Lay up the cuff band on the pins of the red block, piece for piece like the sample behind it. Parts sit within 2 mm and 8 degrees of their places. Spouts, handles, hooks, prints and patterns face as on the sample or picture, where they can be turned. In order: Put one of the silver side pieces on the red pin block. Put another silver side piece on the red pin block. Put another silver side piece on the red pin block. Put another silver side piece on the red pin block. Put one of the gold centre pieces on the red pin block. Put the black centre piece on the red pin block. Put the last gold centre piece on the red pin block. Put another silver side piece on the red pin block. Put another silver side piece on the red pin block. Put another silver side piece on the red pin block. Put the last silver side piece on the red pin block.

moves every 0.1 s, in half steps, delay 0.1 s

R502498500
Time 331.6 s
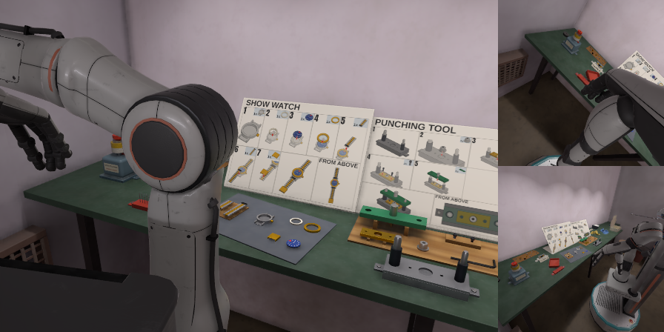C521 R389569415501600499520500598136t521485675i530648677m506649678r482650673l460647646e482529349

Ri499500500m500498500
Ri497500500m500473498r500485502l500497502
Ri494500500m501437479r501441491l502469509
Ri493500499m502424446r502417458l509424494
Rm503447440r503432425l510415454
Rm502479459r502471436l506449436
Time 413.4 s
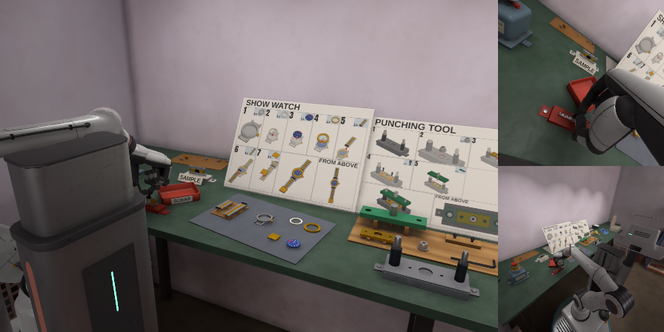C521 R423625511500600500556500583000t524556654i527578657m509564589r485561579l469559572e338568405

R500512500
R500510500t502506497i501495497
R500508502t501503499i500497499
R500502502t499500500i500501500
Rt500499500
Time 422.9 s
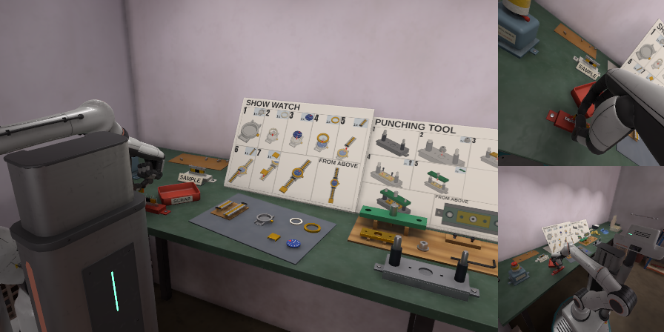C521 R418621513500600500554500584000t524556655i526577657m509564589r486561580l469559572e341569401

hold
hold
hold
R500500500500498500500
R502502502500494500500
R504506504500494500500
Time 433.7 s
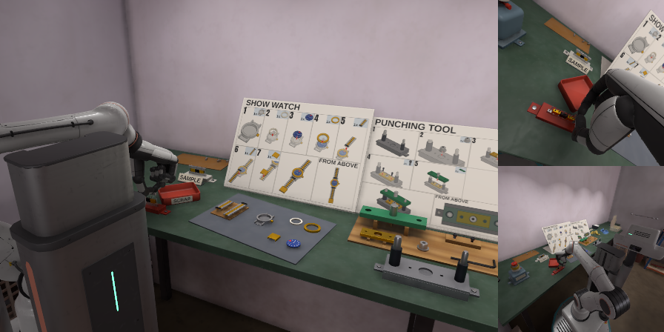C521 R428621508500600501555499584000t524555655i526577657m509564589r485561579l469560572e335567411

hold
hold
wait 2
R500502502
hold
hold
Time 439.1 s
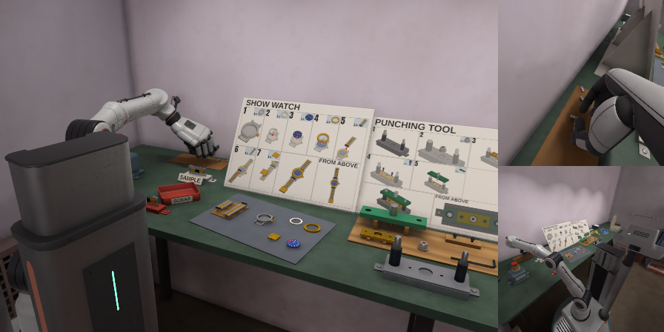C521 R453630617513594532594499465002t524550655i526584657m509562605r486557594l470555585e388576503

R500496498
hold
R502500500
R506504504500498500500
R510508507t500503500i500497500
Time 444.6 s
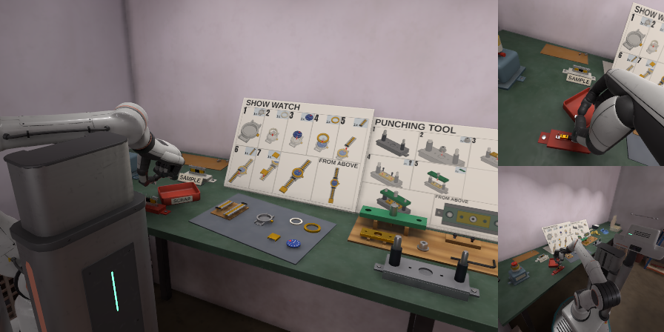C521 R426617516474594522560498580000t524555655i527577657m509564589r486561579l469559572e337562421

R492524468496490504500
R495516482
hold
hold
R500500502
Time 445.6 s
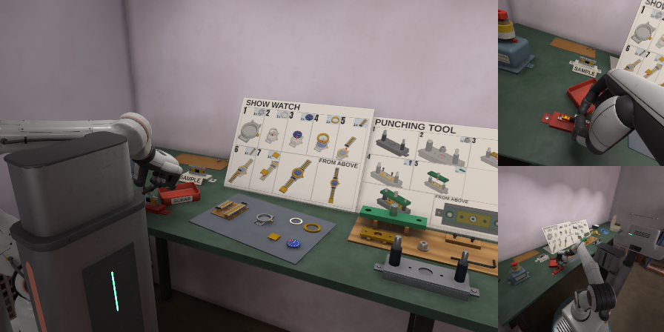C521 R424622510471594519554500584000t525555654i527577657m509564589r486561579l469559572e334562426

R502508504
R500510502
R498510500
R498512500
R498512500t501506497
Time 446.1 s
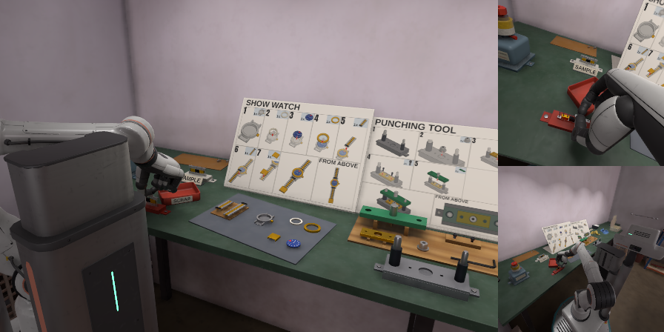C521 R425624510471594518553500585000t525555654i527577657m509564589r486561579l469559572e335562426

R500508500t500503499i500497499
Rt500499500i500501500
R500500500
Rt500498500i500502500
Rt500495500i499506500m500499505r500498503l501498503
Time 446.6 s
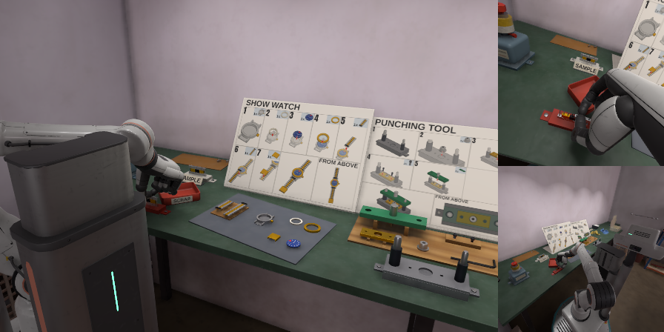C521 R425626510471594519553500585000t525555654i527578657m509564589r486561579l469559572e335562426

Rm500497510r500499505l500498505
Rt499497500m500497511r500496507l501496506
Rm500500509r500498508l501498507
Rm499501506r500499506l501500505
R500500502m499500503r500501505l500501504
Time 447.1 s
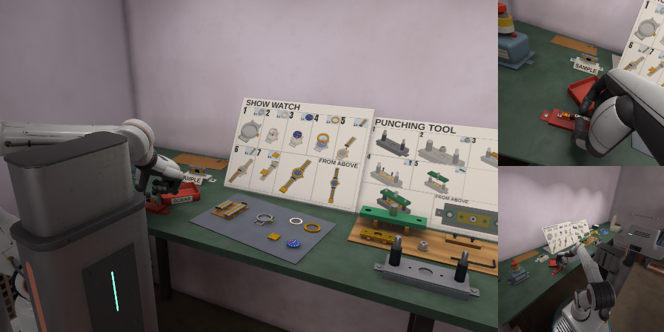C521 R425626510471594519553500585002t524550654i526584657m509562602r486557589l470555580e335562426

Rm500500502r500500503l501500503
Rm500500502r500500503
hold
Rl500500501
R498496500t500497500i499503499
R498482500t500496500i499504499
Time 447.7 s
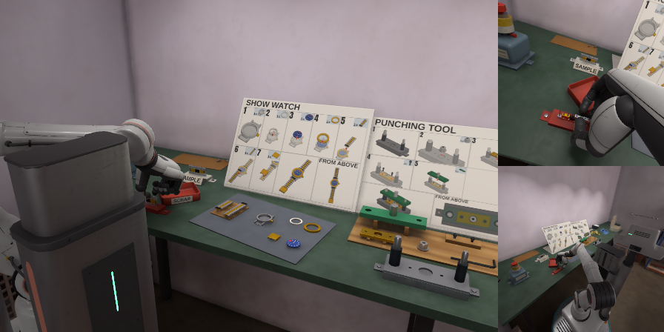C521 R425626511471594518553500585002t524550654i526584657m509562605r486558594l470555585e336562426

R496464508
R490454537500502500500
R480458565500504500500
R475468590502508502500
R476482602504512502500
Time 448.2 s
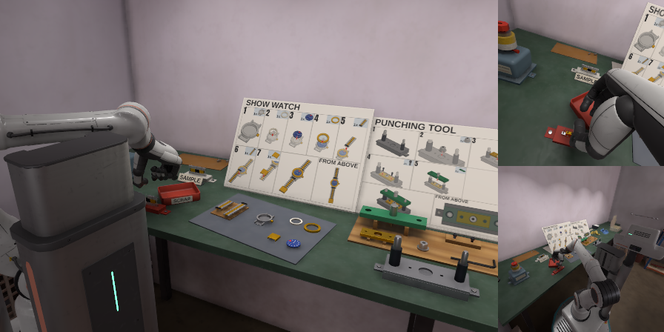C521 R422616520471594519555500583008t524546654i525588656m509562606r486558594l470555585e339561422

R478492607504514502500
R484494607506516502500
R490498611508520502500
R498500610508522502500
R508500608508524502500
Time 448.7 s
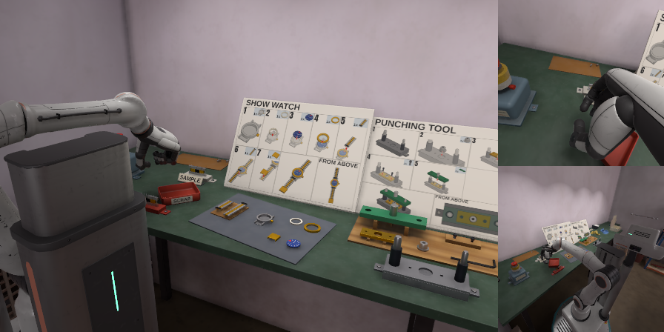C521 R419614546472593523565500576008t524546654i525588656m509562606r486558594l470555585e357556420

R520500605508526504500
R530500604508526504500
R542500600508526502500
R553500593508528502500
R563502588508528502500
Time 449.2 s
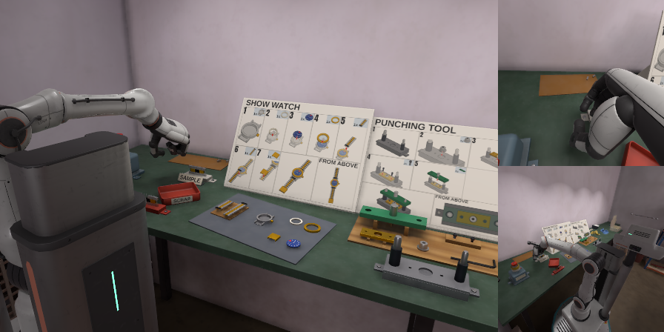C521 R427614577477591534582499558008t524546654i525588656m509562606r486558594l470555585e371551437

R571502580506526502500
R580500573506526502500
R586502563506524502500
R591506555506524502500
R597512548506522500500
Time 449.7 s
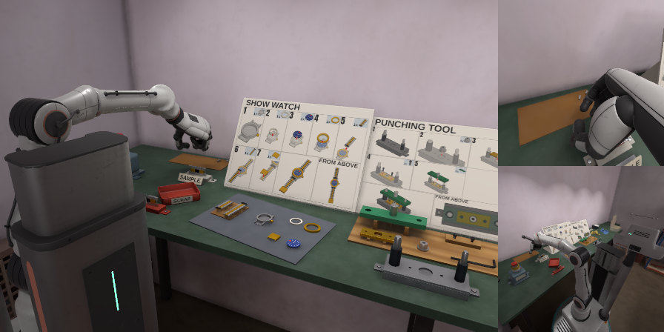C521 R447615597482589542593501538008t524546654i525588656m509562606r486558594l470555585e382553459

R597520542506518500500
R594532537504516500500
R586542527504514500500
R571546518504512498500
R549544511
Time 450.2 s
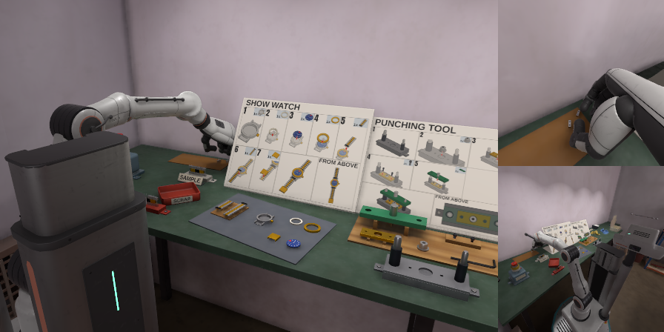C521 R472623608487588546597501524008t524546654i525588656m509562606r486558594l470555585e394560477

R530538506502504498500
R518530503
R508514500
hold
hold
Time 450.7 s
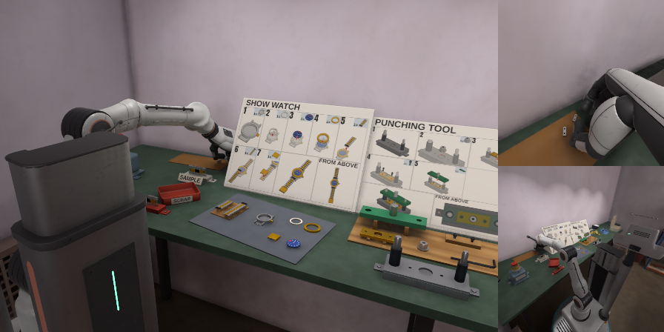C521 R478630609489588547597501522008t524546654i525588656m509562606r486558594l470555585e398563481

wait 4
R498498498
hold
hold
hold
R498500504
R499504512
R499510516
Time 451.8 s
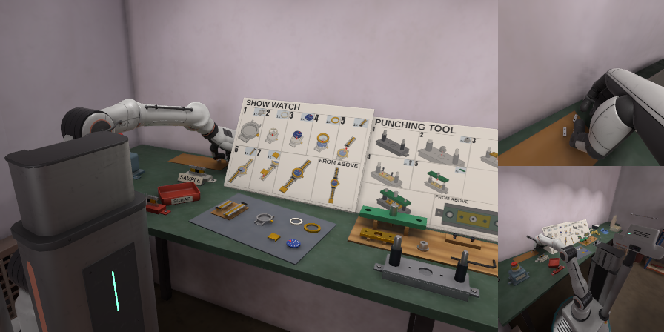C521 R478630610489588547598500522008t524546654i525588656m509562606r486558594l470555585e398563481

R499512514
R498512508
R498508502
R498504500
hold
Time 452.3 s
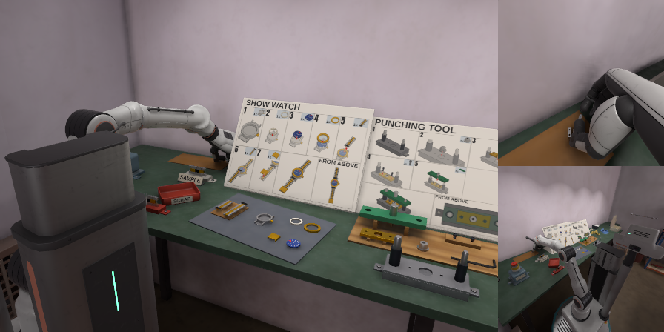C521 R478633613489588547598500522008t524546654i525588656m509562606r486558594l470555585e399565484

hold
Rt500505500i500498500
Rt500507500i500496500
Ri500496500
Ri500495500
Rt500497500i500499500
Rt500499499i500498499m500500499r500500499l500500499
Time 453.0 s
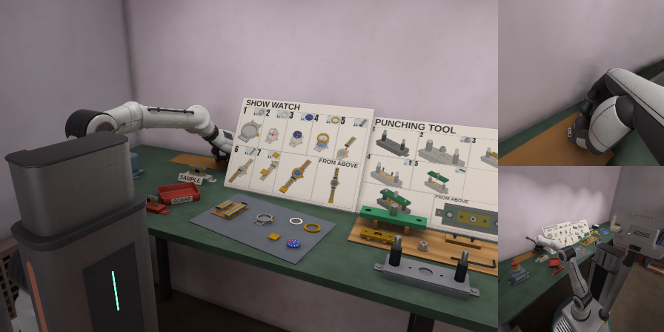C521 R478634613489588547598500522000t524552655i525585657m509562605r486558594l470555585e399565484

Rt501503498i501495497m500500496r500500496l501500496
Rt501506498i501494497m500500495r500500496l501501496
Rt500501501i500499501m500500502r500499501l500500501
Rt500502502i500498502
Ri500497502r500500503
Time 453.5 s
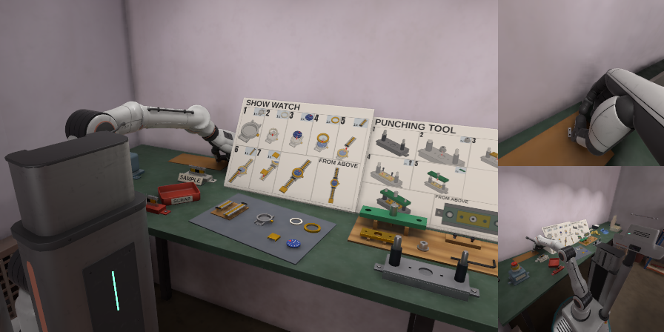C521 R478634613489588547598500522000t525554653i526580655m509561602r486557591l470556582e399565484

Rt499503500i500495500
Rt499504500i500495500
Rt499499500i500499500
Rt500501499i500497498m500501499r500500499l501500499
Rt501502499i501497498m500500496r500500496l501501496
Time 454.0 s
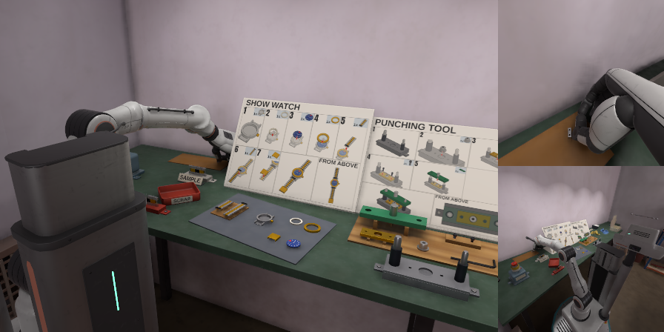C521 R478633613489588547598500522000t524557654i526577657m509561605r486557594l469555584e399565484

Rm500500495
Rt501503499i501497499m500500495r500500496l501501496
Ri500497499m500500495r500500496l500501497
Rt500504498i500496498m500500496r500500496l500501497
Rm500500496r500501496l500501497
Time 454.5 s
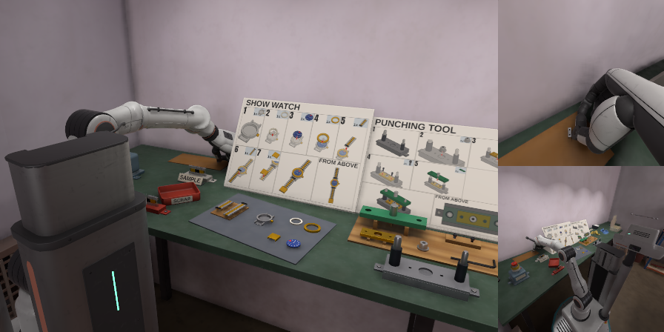C521 R478634613489588547598500522000t525558654i527575656m509562597r486557587l470557578e399565484

Rt501505498i501495498m500500496r500501496l500501497
R498496498t501503499i501497499m500500496r499501496l500501497
R498492498t500501500i500499500
R497488490t500497500i500503500m500500501r500500501l501499501
R499486482t500491501i499509500m500500503r500499503l500500504
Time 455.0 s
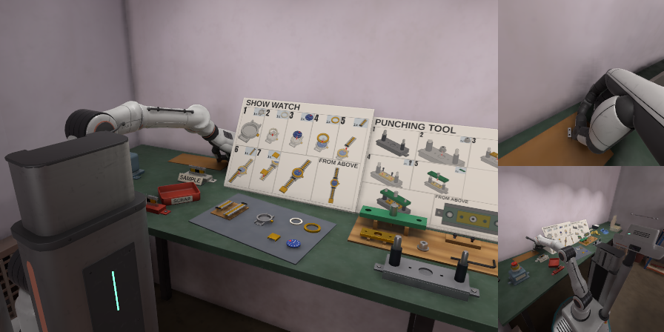C521 R478633613489588547598500522000t524557654i527575657m509562592r486558582l469559574e399565484

R499486480t500488502i499512500m500500509r500500507l500498505
R499490484t500491500m500500509r500499506
R499494490i499504500m499501509l500499503
Rt500499499r500500503l501500502
Rm500500503r500500503l501500502
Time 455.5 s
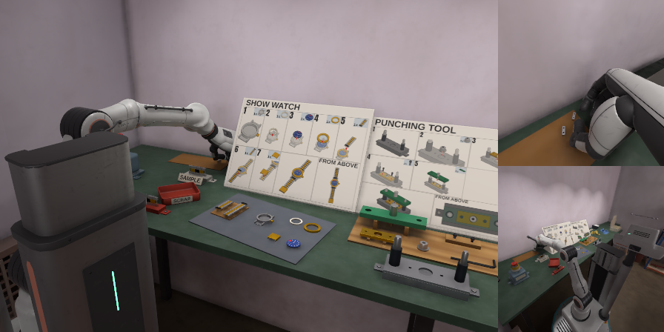C521 R478631609489587547598500522008t524546655i525588657m509562603r486557590l469556580e398563481

Rm500500501r500500503l501500502
Rl500500502
R498500506500498500500l500500502
R499504516498498498500r500500501
R501508520496498498500l501499501
R501510518496498498500l501499501
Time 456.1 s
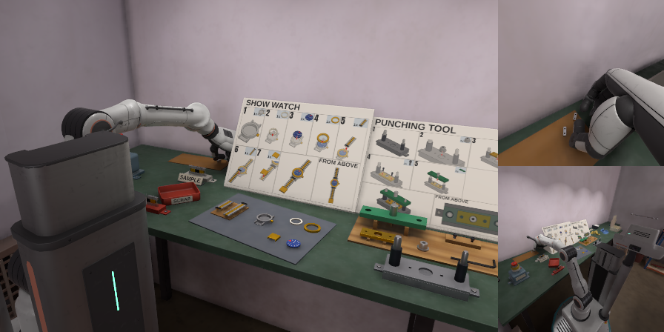C521 R478631610489588546597500523008t524545654i525588657m509562605r486557593l469556584e399564482

R501510512
R498510506
R498504502500500500500
R498500500
hold
